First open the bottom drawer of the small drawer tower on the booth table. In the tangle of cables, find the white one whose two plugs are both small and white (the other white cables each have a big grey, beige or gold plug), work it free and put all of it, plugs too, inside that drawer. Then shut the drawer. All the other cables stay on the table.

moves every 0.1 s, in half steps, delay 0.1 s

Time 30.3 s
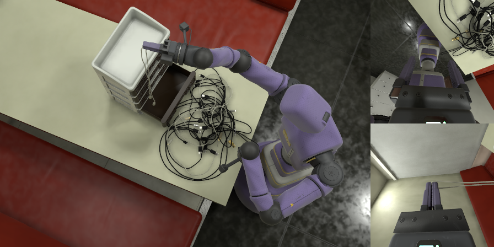C574 R452815404403496523496600501001e531859409 L537917332500600500465500594068e557886282

hold
hold
hold
hold
hold
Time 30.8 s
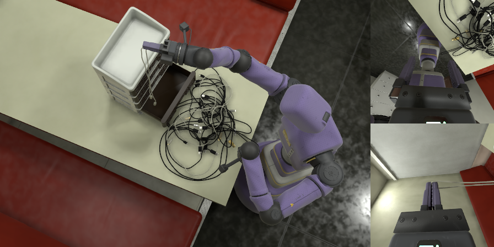C574 R452815404403496523496600501001e531859409 L537917332500600500465500594068e557886282

hold
hold
hold
hold
hold
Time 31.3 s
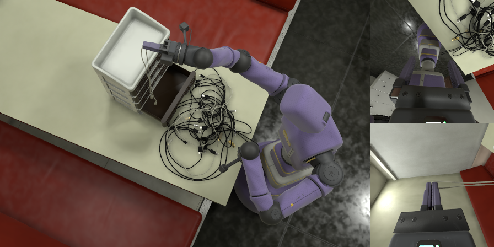C574 R452815404403496523496600501001e531859409 L537917332500600500465500594068e557886282

hold
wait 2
R506526501497504497500
R508554504498506494500
R512564511497504493500
R516562523495504491500
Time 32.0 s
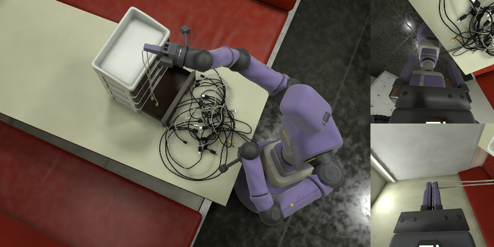C574 R452821404403498526498600500001e531862413 L537917332500600500465500594068e557886282

R526558538494504489500
R536554551493504488500
R539552558493504488500
R539552561493504485500
R538554560493504485500
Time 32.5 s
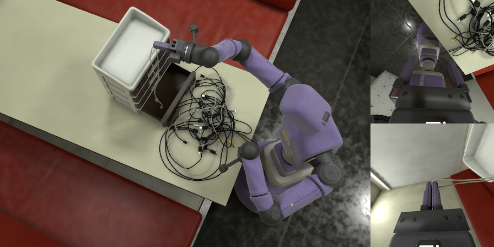C574 R459837416405509529507600494001e535872427 L537917332500600500465500594068e557886282

R539554558494504487500
R537554555493506485500
R530558553492506483500
R517568543492504483500
R505578532491504482500
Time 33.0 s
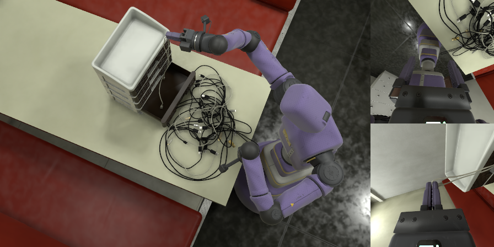C574 R468853432408524532520597486001e545881439 L537917332500600500465500594068e557886282

R495584522489506480500
R487590513489506480500
R482588499489506483500
R480582485489506483500
R476578468490506485500
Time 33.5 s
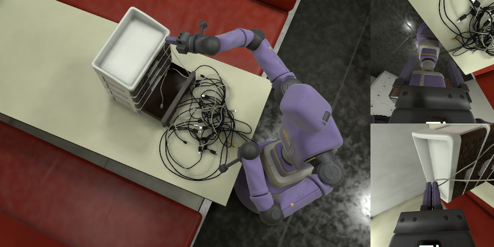C574 R465877437415542533535591476001e549885442 L537917332500600500465500594068e557886282

R475576456490506488500e468498477
R474574449490506488500e466500474
R476570448490506488500e461502467
R477572449490504488500
R478572451490504488500
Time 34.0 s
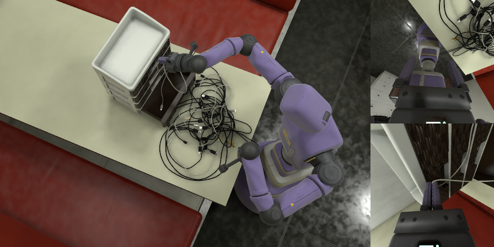C574 R457899426424555534544582465001e541886437 L537917332500600500465500594068e557886282

R483576457489504486500
R490578465487500484500
R496580473488498482500
R500582477486496483500
R502582480486496483500
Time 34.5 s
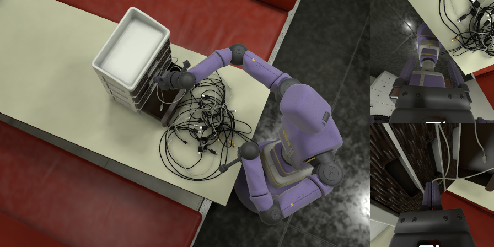C574 R452921416434569528555571456001e533890429 L537917332500600500465500594068e557886282

R503580485486496483500
R507574492487496484500
R510568500490498485500
R513564507492498486500e490512485
R516560513493496488500e493514488
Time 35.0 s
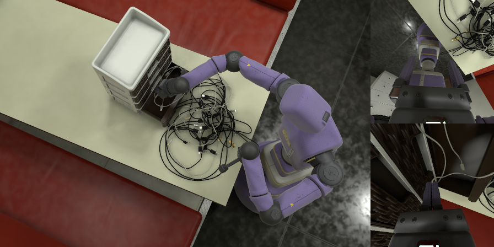C574 R452943413445582517566555450001e531896425 L537917332500600500465500594068e557886282

R517558517494496489500
R518560516493498488500
R517558515493498488500
R516554513494498489500
R512530508497500493500
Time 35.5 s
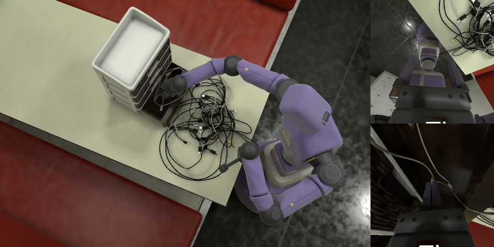C574 R455961417454588510574544448001e530902423 L537917332500600500465500594068e557886282

R508506501
hold
hold
hold
hold
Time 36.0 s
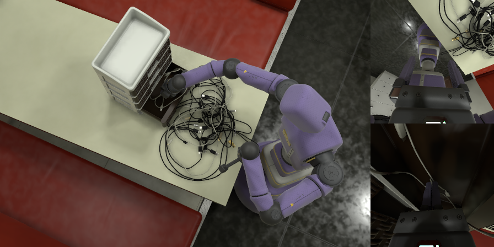C574 R456965419457590508575540447001e530904421 L537917332500600500465500594068e557886282

hold
hold
R504496499
hold
hold
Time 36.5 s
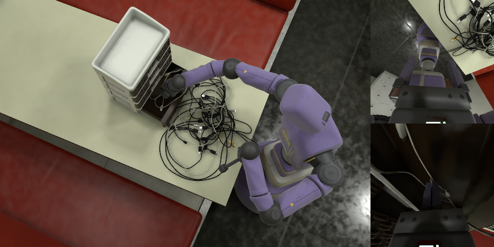C574 R456965419458590508575540447001e529904421 L537917332500600500465500594068e557886282

R505496496500500500512
hold
hold
hold
R507492499
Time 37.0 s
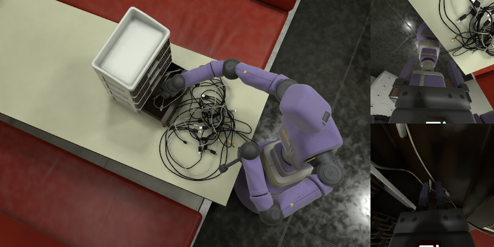C574 R456965418458590508575540447013e529904421 L537917332500600500465500594068e557886282

R516470497
R527448496
R536440494502500499500
R541440493502498496509
R552444491503498487500
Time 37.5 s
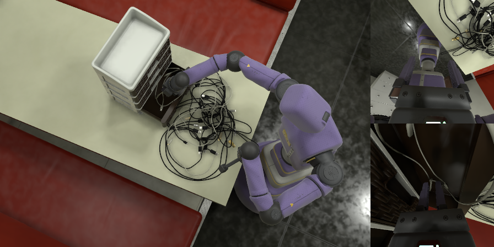C574 R460956418458590509575540448013e533899428 L537917332500600500465500594068e557886282

R566450490506500479515
R574454489508500475500
R571460489508498475500
R546476494505498483500
R519490498502500493500
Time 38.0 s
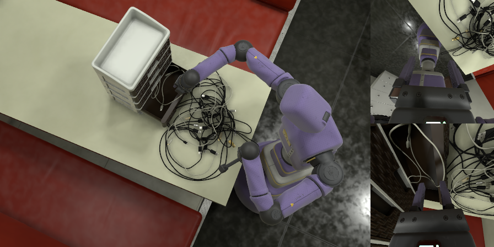C574 R477943415473595514582530451031e539893435 L537917332500600500465500594068e557886282

hold
hold
hold
hold
R517522502497500497494
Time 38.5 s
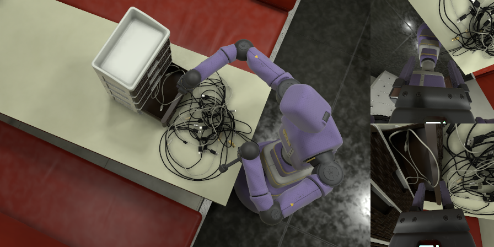C574 R478942415476596515583528451031e539893435 L537917332500600500465500594068e557886282

R527544504496500495500
R518548506497500497500
R505540506
R500522503
hold
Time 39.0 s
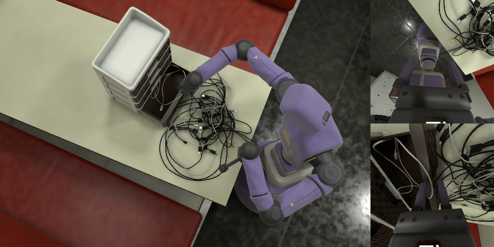C574 R481953417479597513583525450025e541895436 L537917332500600500465500594068e557886282

hold
R504496499500500500475
hold
hold
R503498497
hold
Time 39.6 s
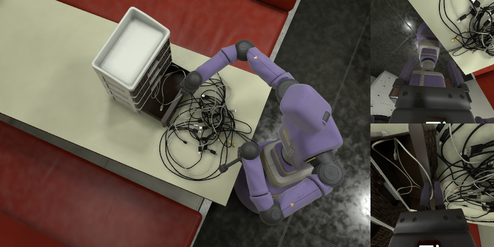C574 R481953417479597513583525451002e541895436 L537917332500600500465500594068e557886282

hold
R500498500
R483498508
R467498516
R464500519
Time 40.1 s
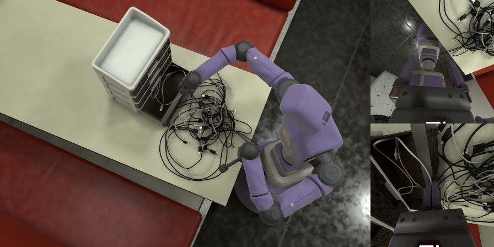C574 R479953418479597513583524451001e540895435 L537917332500600500465500594068e557886282

R467506516
R472518513e472506469
R476528509
R478534508503500503500
R481540505
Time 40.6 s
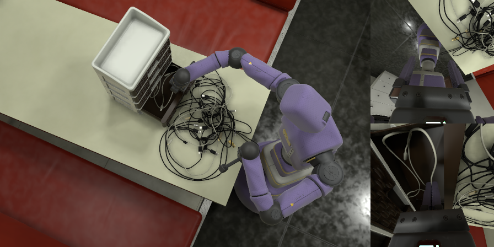C574 R470957422479597512584524451001e533897428 L537917332500600500465500594068e557886282

R481542505
R483538504
R493522501503500503500
R502504499
hold
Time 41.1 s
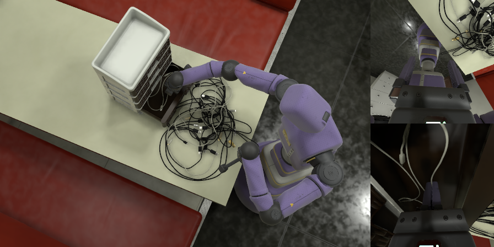C574 R464967423478597513583526451001e528903419 L537917332500600500465500594068e557886282

hold
hold
hold
hold
hold
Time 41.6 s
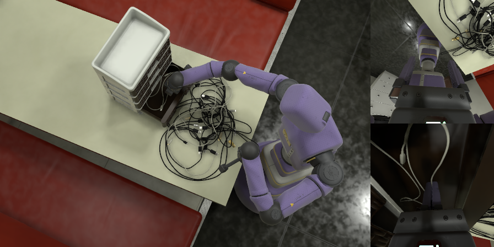C574 R464967424478596514583526451001e528903419 L537917332500600500465500594068e557886282

hold
hold
R506498498500500500513
hold
R506496498
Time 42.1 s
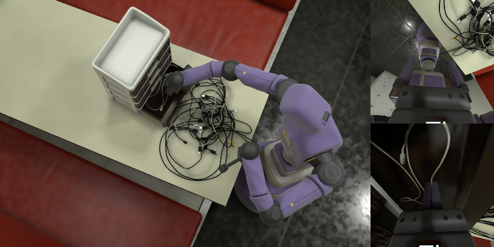C574 R464968424478597514583526451001e528904419 L537917332500600500465500594068e557886282

hold
R507486497
R509458495503496500500
R512432496506492501500
R512422493506490501500
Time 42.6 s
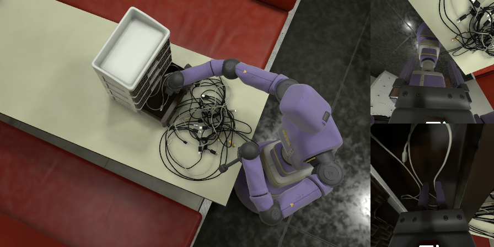C574 R464964423478596514584527452014e529901421 L537917332500600500465500594068e557886282

R514428489507488499500
R519446485514478499500
R522462482522468498500
R525472477526462497500
R527478476527458499500
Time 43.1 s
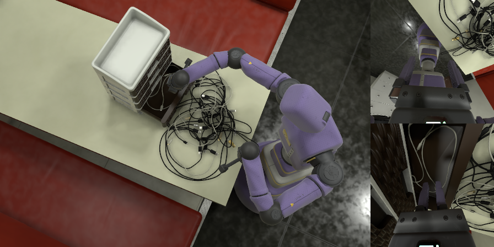C574 R468947420475594521591531472014e533894428 L537917332500600500465500594068e557886282

R527480476528456500500
R528484475530456499500
R528490475529458497500
R528494475529458497500e501496502
R531500475529456497500e501498502
